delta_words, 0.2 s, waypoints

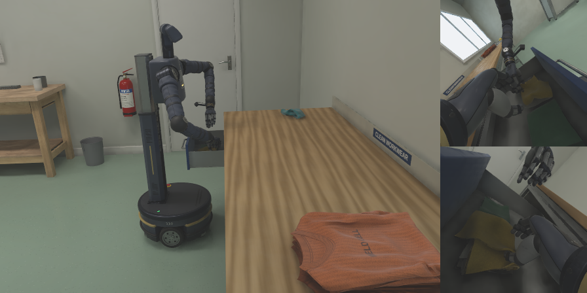R -87 841 2265, 8 94 33, 24 -34 91, 46, tips 15 17 124, 21 77 125, 4 77 125, -13 78 122, -28 80 109. L -114 722 2421, 0 93 -37, 0 37 93, 44, tips 15 -18 125, 21 -77 126, 4 -76 125, -13 -77 121, -27 -79 109. Base. Camera 1490, -2 34 94, 100 4 0

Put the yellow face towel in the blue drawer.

R left 3 up 4 away 9t500500500i500500500m500500500r500500500l500500500 L right 0 close 1t500499500i500500500m500500500r500500500l500501500 B500500500
